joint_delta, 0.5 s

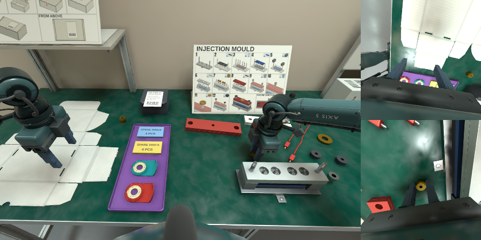R joints 89 48 -113 92 -92 67 -45, 478 -269 25, 0 -1 -100, -100 0 0, 25. L joints 114 68 -122 115 -87 78 -47, 399 323 141, 0 1 -100, 100 -2 0, 70. Torso joints 373. Base. Head 0 43. Camera 112 0 526, 73 0 -68, 0 -100 0

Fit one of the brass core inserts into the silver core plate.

R596573515622530585537476 B500500500
